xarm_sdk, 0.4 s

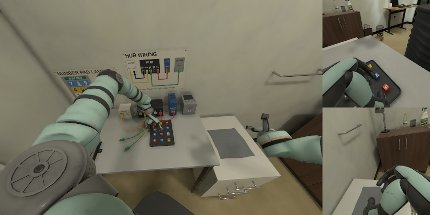R 593 -137 207, 63 52 -58, 51 -84 -21, 18, tips 14 18 90, 14 60 91, 5 37 62. L 405 323 73, -62 -9 -78, -36 92 18, 17, tips 14 -18 91, 14 -60 92, 5 -37 63. Base. Head 32 38. Camera 106 47 632, 62 42 -67, 53 -85 -4
right.set_servo_cartesian([593.4, -137.5, 207.1, -160.4, -52.2, 15.5])
right.set_gripper_position(185)
right.move_thumb(14.0, 18.4, 90.3)
right.move_index(14.0, 60.4, 91.2)
right.move_middle(5.2, 36.5, 62.3)
left.set_servo_cartesian([405.2, 323.1, 73.4, 167.4, -36.7, -150.8])
left.set_gripper_position(184)
left.move_thumb(13.7, -18.2, 90.7)
left.move_index(13.8, -59.9, 91.7)
left.move_middle(5.2, -36.5, 62.9)
base.move(0.0, 0.0, 0.0)
head.move(32.1, 38.1)

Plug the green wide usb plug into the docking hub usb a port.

right.set_servo_cartesian([593.4, -137.7, 207.1, -160.3, -52.2, 15.4])
right.set_gripper_position(180)
right.move_thumb(14.2, 17.8, 90.4)
right.move_index(14.0, 60.6, 91.1)
right.move_middle(5.2, 37.0, 62.6)
left.set_servo_cartesian([354.8, 365.8, 60.0, 170.2, -43.9, -168.2])
left.set_gripper_position(186)
left.move_thumb(13.4, -18.3, 90.6)
left.move_index(14.1, -60.5, 90.9)
left.move_middle(5.2, -37.2, 62.4)
base.move(0.0, -0.1, 0.0)
head.move(31.9, 38.1)
